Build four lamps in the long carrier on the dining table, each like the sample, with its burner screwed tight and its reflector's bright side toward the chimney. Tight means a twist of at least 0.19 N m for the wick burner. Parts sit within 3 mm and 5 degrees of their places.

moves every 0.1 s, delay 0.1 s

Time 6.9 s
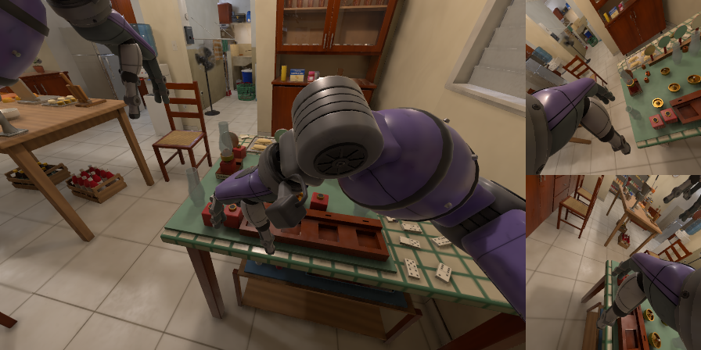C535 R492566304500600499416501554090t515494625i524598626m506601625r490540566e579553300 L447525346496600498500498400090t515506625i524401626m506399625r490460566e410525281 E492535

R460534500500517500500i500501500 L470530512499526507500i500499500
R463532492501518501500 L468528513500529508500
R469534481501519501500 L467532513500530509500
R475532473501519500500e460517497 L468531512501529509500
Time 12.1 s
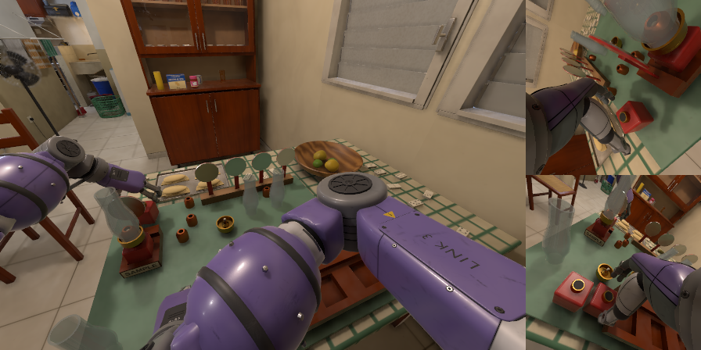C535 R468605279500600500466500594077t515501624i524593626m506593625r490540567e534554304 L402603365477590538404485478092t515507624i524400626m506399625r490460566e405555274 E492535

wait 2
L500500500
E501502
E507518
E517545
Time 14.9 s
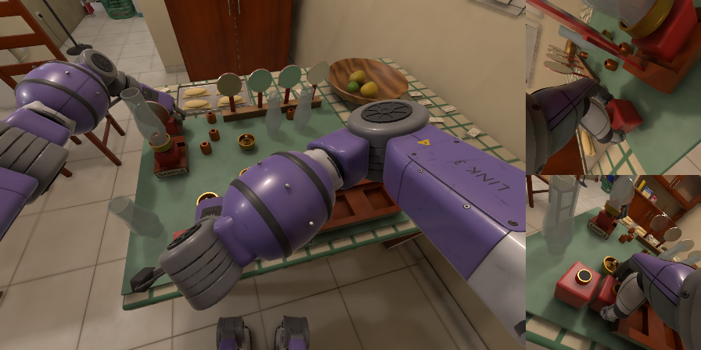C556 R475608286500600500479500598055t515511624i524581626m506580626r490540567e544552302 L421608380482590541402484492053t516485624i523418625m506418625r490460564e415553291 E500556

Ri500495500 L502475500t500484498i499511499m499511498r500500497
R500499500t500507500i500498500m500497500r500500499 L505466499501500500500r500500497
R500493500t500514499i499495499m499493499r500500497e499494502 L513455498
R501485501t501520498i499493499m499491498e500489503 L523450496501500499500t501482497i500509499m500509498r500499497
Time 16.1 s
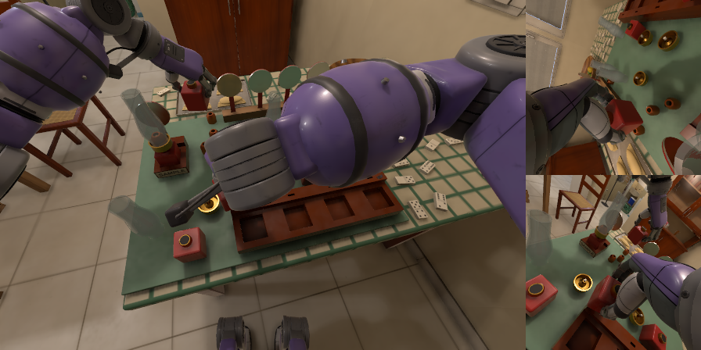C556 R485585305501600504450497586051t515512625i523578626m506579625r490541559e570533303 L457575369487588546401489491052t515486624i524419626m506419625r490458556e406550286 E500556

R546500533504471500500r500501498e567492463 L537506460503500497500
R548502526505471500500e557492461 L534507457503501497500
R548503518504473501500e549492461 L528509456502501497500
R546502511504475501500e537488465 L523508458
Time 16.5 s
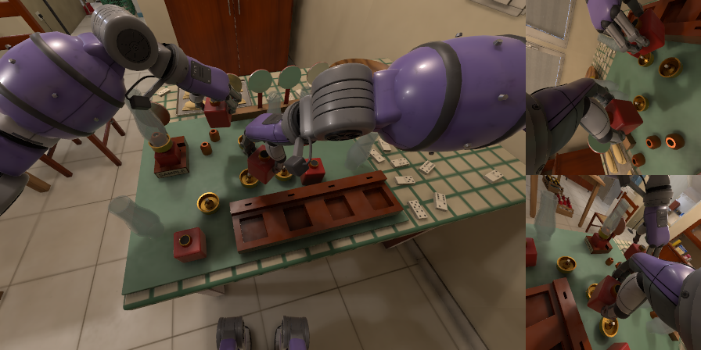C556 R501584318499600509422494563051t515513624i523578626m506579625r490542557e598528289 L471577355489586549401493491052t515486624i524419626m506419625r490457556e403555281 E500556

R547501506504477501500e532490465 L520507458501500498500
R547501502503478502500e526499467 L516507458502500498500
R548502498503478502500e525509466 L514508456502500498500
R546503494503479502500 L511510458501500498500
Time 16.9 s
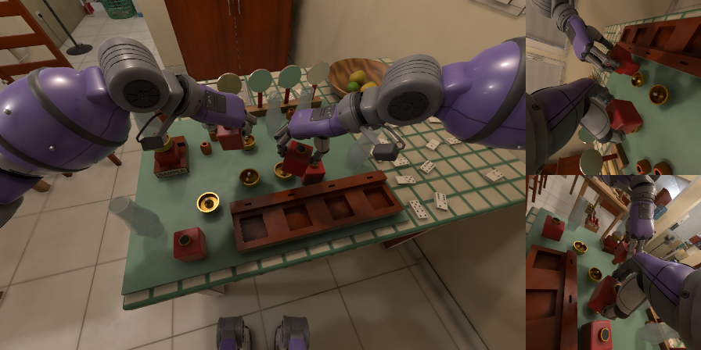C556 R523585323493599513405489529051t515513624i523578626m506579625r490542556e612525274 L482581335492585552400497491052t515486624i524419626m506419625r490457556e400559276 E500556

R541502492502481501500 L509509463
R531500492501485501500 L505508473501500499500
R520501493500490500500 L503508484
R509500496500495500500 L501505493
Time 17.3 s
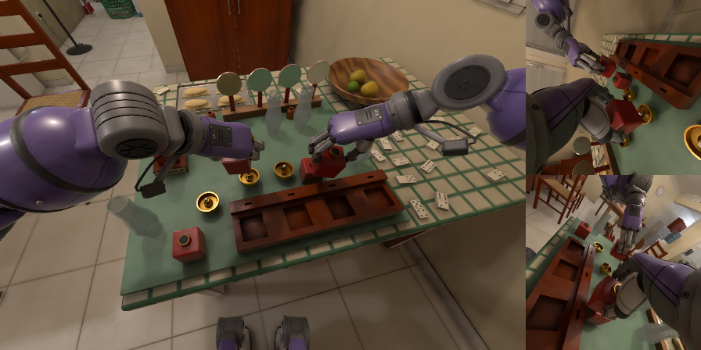C556 R539585320486598514401486503051t515513624i523578626m506579625r490542556e619529262 L485583320494584554400499491052t515486624i524419626m506419625r490457556e398563270 E500556

hold
hold
hold
B499499501
R500500500 B498495503
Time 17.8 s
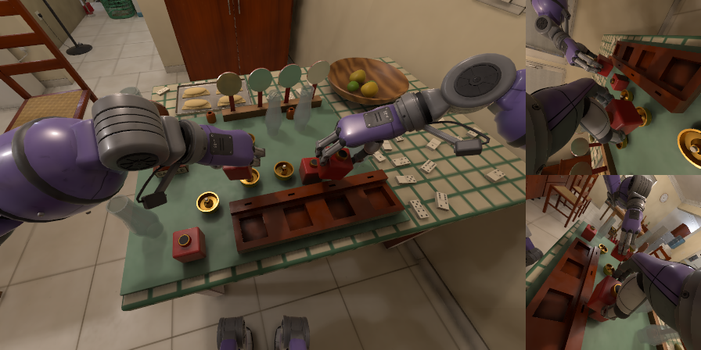C556 R542585319486598513401486499051t515513624i523578626m506579625r490542556e620529261 L486585318494584554400499491052t515486624i524419626m506419625r490457556e398563269 E500556

B496490505
B494485508
B492480512
B490476515
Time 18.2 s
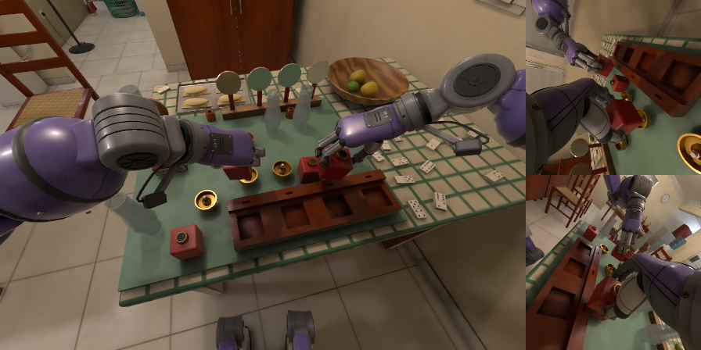C556 R542585319486598513401486499051t515513624i523578626m506579625r490542556e620529261 L486585318494584554400499491052t515486624i524419626m506419625r490457556e398563269 E500556

B488472517
B487468518
B486465520
Lt502482497 B485464521
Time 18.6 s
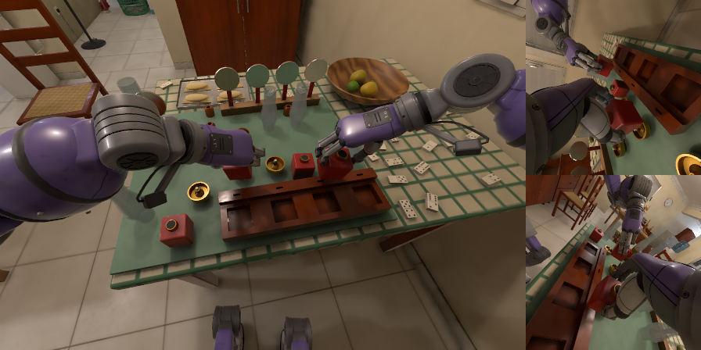C556 R542585319486598513401486499051t515513624i523578626m506579625r490542556e620530261 L486585318494584554400499491052t515486624i524419626m506419625r490457556e398563269 E500556

B484462522
B485462522
B485461523
B485461523
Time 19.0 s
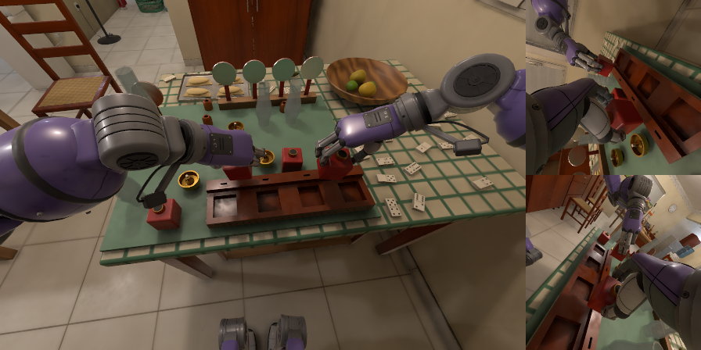C556 R542585319486598513401486499051t515513624i523578626m506579625r490542556e620530261 L486585318494584554400499491052t516486624i524419626m506419625r490457556e398563270 E500556

B485463522
B486465520
B487468518
B488472516
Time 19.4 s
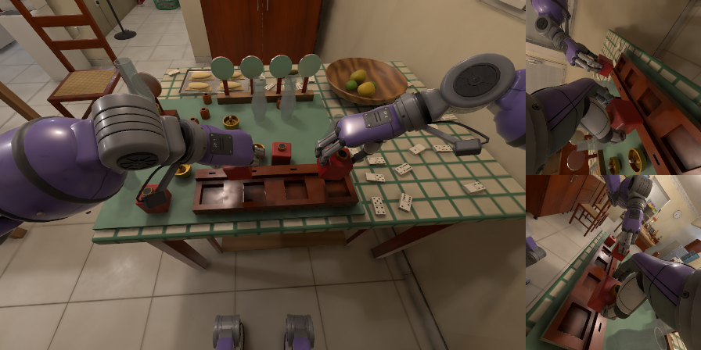C556 R542585319486598513401486499051t515513624i523578626m506579625r490542556e620530261 L486585318494584554400499491052t516486624i524419626m506419625r490457556e397563269 E500556

Lt500483497 B490476514
B492480512
B494485509
B495490506
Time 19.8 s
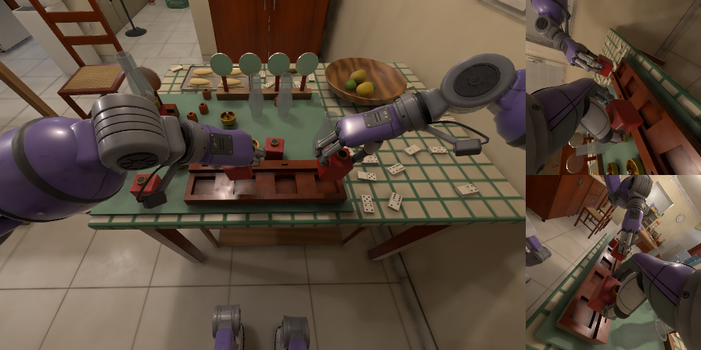C556 R542585319486598513401486499051t515513624i523578626m506579625r490542556e620530261 L486585318494584554400499491052t516486624i524419626m506419625r490457556e397563270 E500556

B498495503
hold
hold
hold
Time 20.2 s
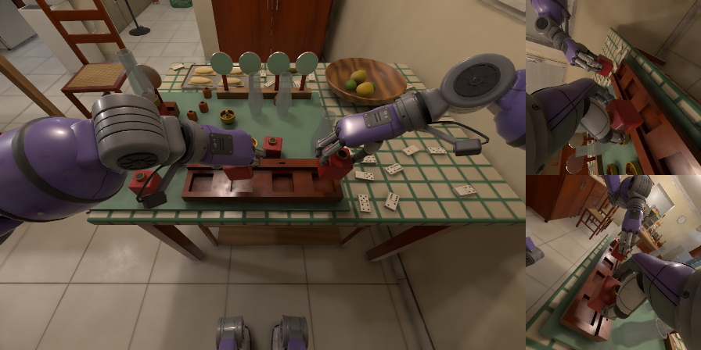C556 R542585319486598513401486499051t515513624i523578626m506579625r490542556e620530261 L486585318494584554400499491052t516486624i524419626m506419625r490457556e398563270 E500556

hold
R500502500 L500502500
R500506501501501500500 L500506501500501499500
R500516503502501500500 L499516502499502499500
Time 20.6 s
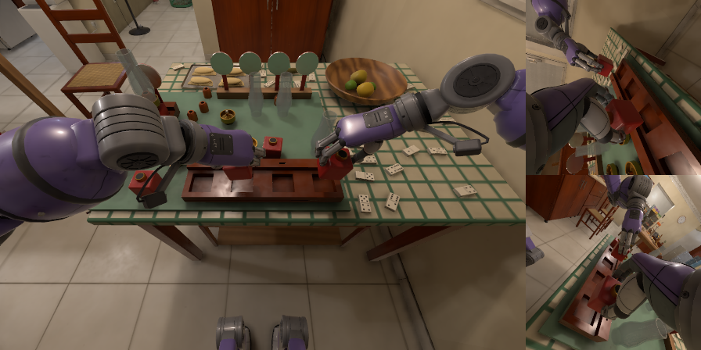C556 R542585319486598513401486499051t515513624i523578626m506579625r490542556e620530261 L486585318494584554400499491052t516486624i524419626m506419625r490457556e398563269 E500556

R500524503503502500500 L499524503498503499500
R500524502 L499523502499502499500
R500516500 L500516500
R500507499 L500508499
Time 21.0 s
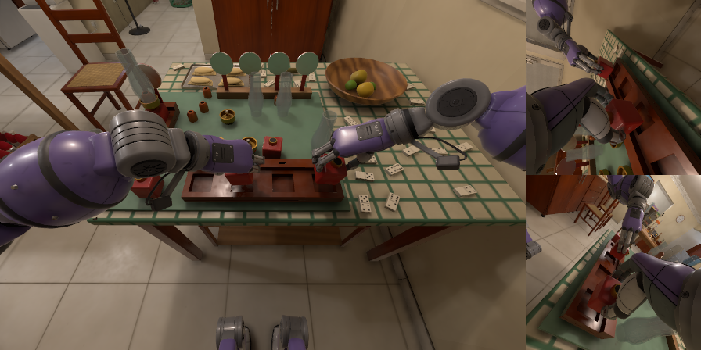C556 R542594321486598517401486501051t515513624i523578626m506579625r490542556e619532262 L486593319497585552400500494052t515486624i524419626m506419625r490457556e397566266 E500556

R500502500t500518497r500501499
hold
Lt499482497
hold
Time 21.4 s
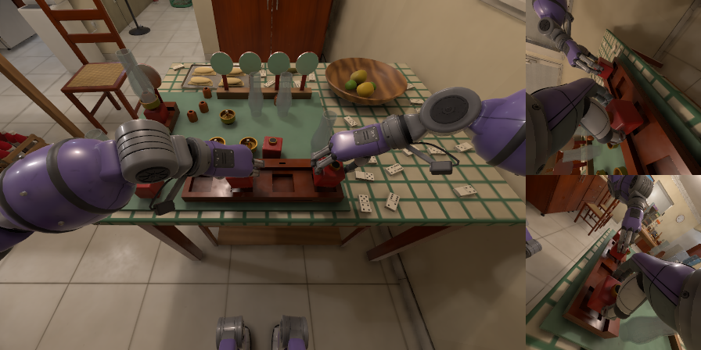C556 R542596321486598517401486501051t515513624i523578626m506579625r490543556e619533262 L486596319497585553400501494052t515486624i524419626m506419625r490457556e397567265 E500556

R501499499
R501499498 L500500500
R500503498 L500504500500500499500
R500507498 L499507500500500498500
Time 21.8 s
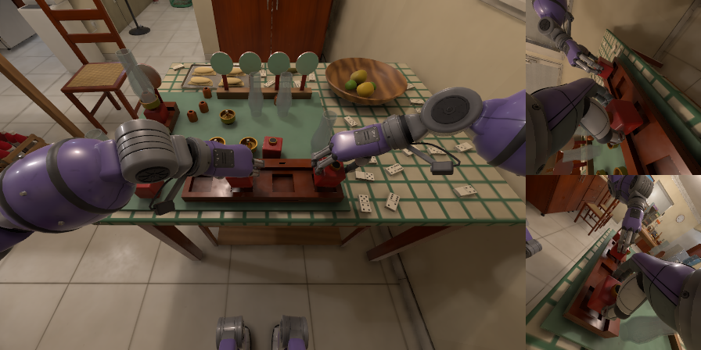C556 R542596320486598517401486501051t515513624i523578626m506579625r490543555e620533262 L486596319497585553400501494052t514486624i524419626m506419625r490457556e397567265 E500556

R502507497 L497507498
R504504496 L496504496
R505502495 L495502494t501483498
R504502496 L496502495
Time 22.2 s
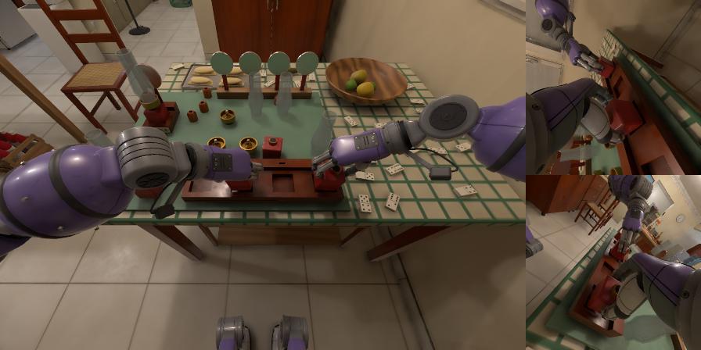C556 R543598319486598517401486501051t515513624i523578626m506579625r490543555e620534261 L485598319499585553400502494052t514486624i524419626m506419625r490457556e395567262 E500556

R501503499497499498500 L498504499498500502500
R498506502494500495500 L501507502494500505500
R495509506492500492500 L505510506491500509500
R493510508491500490500e484495529 L507511508490500511500
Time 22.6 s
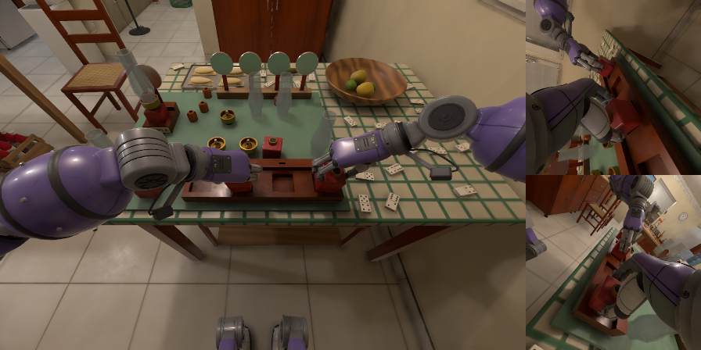C556 R543600319488598513401488501051t514513624i523579626m506579625r490543555e619534262 L485599318497586550400500494052t515485624i524418625m506418625r490457556e396567263 E500556

R494509507493500492500 L506509505492501508500
R496505504496500495500 L504505503496501504500
R499503501 L502502500498500502500
L501500500
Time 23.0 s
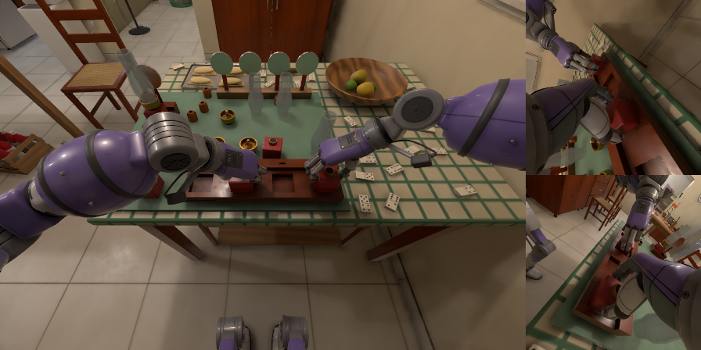C556 R541603320499600503400499502051t515513624i523579626m506579625r490543555e614533271 L486603320488590541401489495052t515485624i524418626m506418625r490457556e403568271 E500556

R500500501500500500500
hold
R500501501t501513499i500492499m500493499 Lt501487498i499507499m500508498
R500500501t500504500i500497500m500498500 Lt500496500i500502500m500503500
R500498501t500499500i500501500m500501500 L500498501t500501500i500499500m500499500
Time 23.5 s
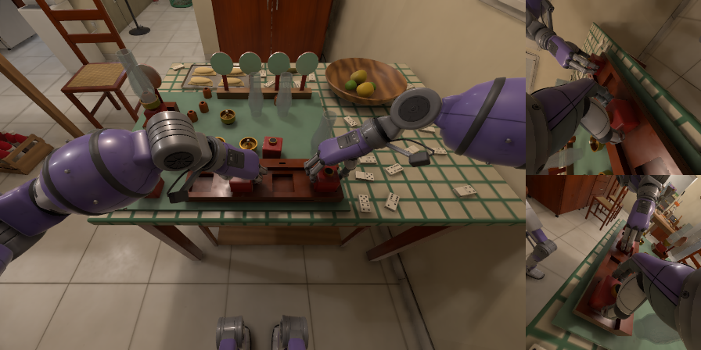C556 R541604321500600503400500501051t515513624i524579626m507579625r490543555e614533272 L487604320487591540401488495052t515485624i524418625m506418625r490457556e403568272 E500556

R500495500i499502500m500502500 L500492501t500501500i500498500m500498500
R500490500t500499500i499502500m500502500 L499485500t500501500i500498500m500498500
R500481500t500498500i500502500m500502500 L497475499t500502500i500497500m500497500
R498475502t500495500i500506500m500505500r500499502 L491468500499500500500t500507500i500495500m500495500r500501502
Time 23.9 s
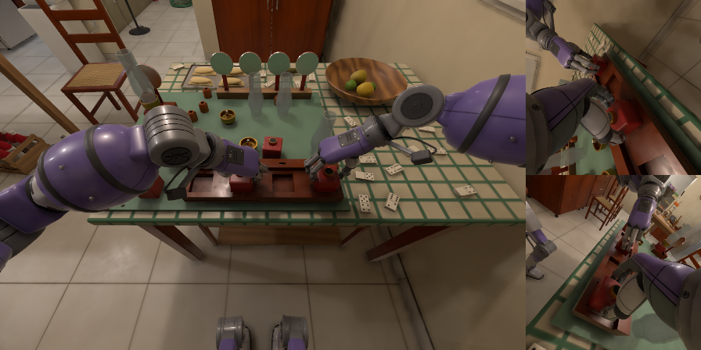C556 R541602321500600503400499502055t515511624i523581626m507581626r490543555e614533271 L486600320487591540401488495056t515488624i524416625m507416625r490457556e403567273 E500556

R488478511499501500500t500490500i500511500m500510500r500499505 L474469501495500499500t500512500i500490500m500490500r500501505
R476483522499502500500i500510500m500510500r500497506 L456475501491500497500t500515500i499487500m500486500r500501505
R465490531499503500500r500498507e473494534 L440486501489500496500t500513500i499489500m500488500r500501506
R460495536499504500500r500499505e466496538 L432495501487501496500r500501505
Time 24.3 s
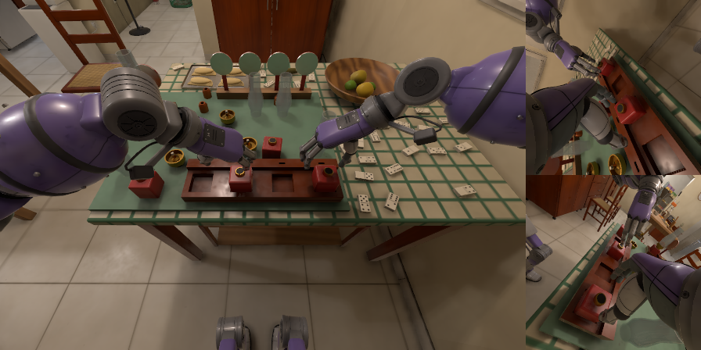C556 R536593325499600502400499503073t515502624i523591626m507590626r490541560e611530275 L476588320489593534401489496078t515499625i524406626m507406626r490458560e396559271 E500556

R459497539499505500500r500500504e461497538 L429501501486501496500i500498500m500498500r500501504
R458498540499505500500e458500535 L429504501486500496500
R460498538499504500500e456501531 L430505501487500496500r500500501
R464501533500503500500 L434507500487500496500r500500501
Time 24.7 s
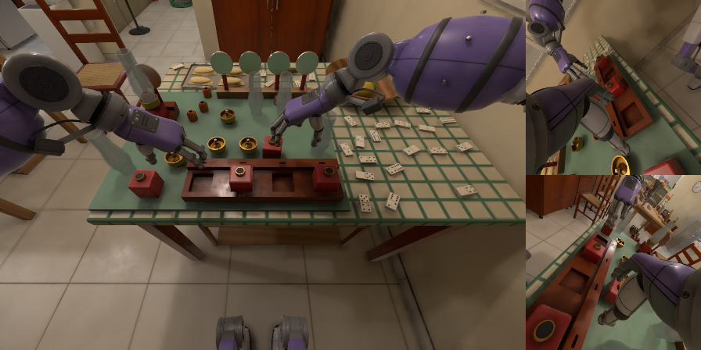C556 R519591341500600500400500509077t515500624i523593626m507593626r490540565e595528291 L448587319495598517400495498092t515507625i524400626m507400625r490460565e383549256 E500556

R474509524500503500500 L444513500489500497500
R485517514 L461519500492501498500
R494518507 L479520500
R498513502 L494517500
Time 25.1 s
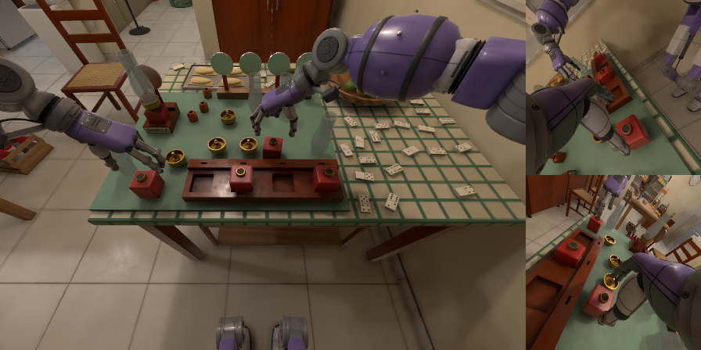C556 R508594351500600499401500513077t515500624i523593626m507593626r490540566e581532299 L425593319501600501400501499092t515507625i524400626m507400625r490460566e381547251 E500556

R500507500 L500510500
hold
hold
hold
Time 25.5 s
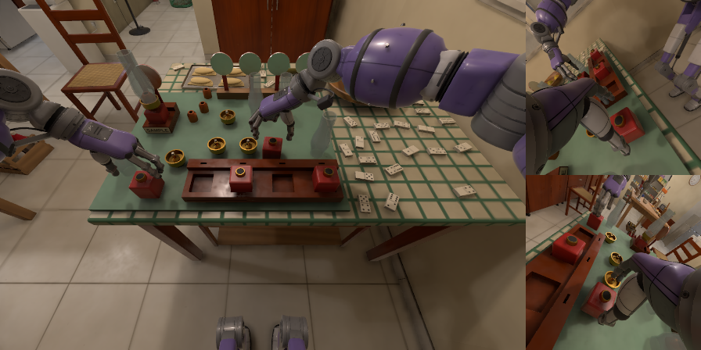C556 R507598352500600499401500513077t515500624i523593626m507593626r490540566e580534299 L423598319500600500400500499092t515507625i524400626m507400625r490460566e382549251 E500556

R500508500t500506500i500498499m500495499 L500513500t500496500i500505500m500505500
R500515499 L500524500t500490500i500511500m500511500
R500520499t500506500i500497500m500495500 L500526500t500490500i500511500m500512500
R500519499t500505500i500494500m500495500e498507500 L500518501t500491500i500510500m500512500
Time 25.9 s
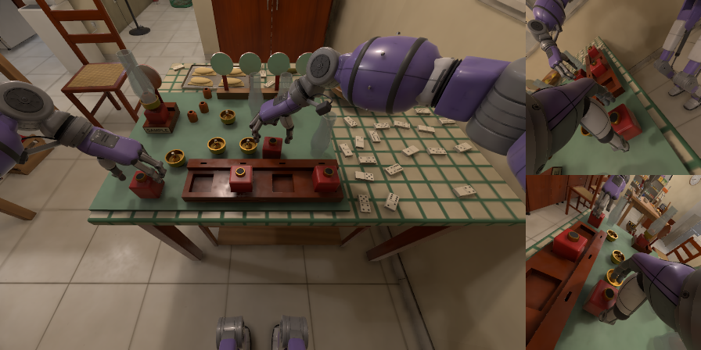C556 R507601352500600499401500513070t515504624i523591625m507589625r490540566e580536299 L423603319500600500400500499082t515502625i524405626m507405626r490460566e382550251 E500556

R500516499t500505500m500495500 L500510500t500490500i500511500m500512500
R500510500t500505500i500495500m500495500 Lt500490500i500510500m500512500
R500505500500501500500t500505500i500495500m500495500 Lt500491500i500510500m500505500
Rt500504500i500495500m500495500 Lt500492500i500505500m500499500
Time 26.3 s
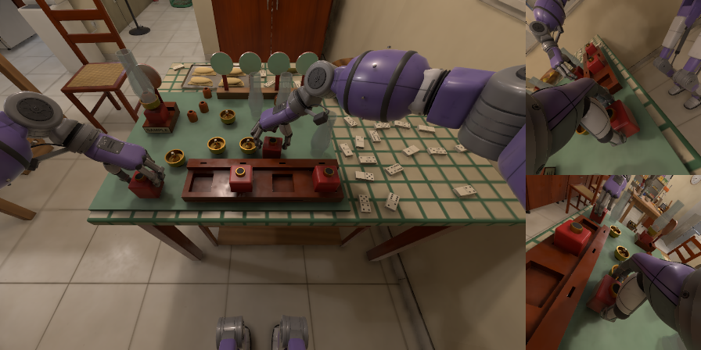C556 R507607351500600499401500513059t515510624i523585625m507583625r490540566e579539299 L423607319500600500400500499055t515490625i524419626m507420626r490460566e383552251 E500556

Rt500499500i500495500m500495500 Lt500499499i500501499m500502499
Ri500495500m499500500 Lt501493499i500504499m500507498r500500498
Rt500501500i501500500 L500497500t502486498i499508499m499510498r500500497
Rt500510500i500499500m500498500r500500499 L501494500t502483498i499508499
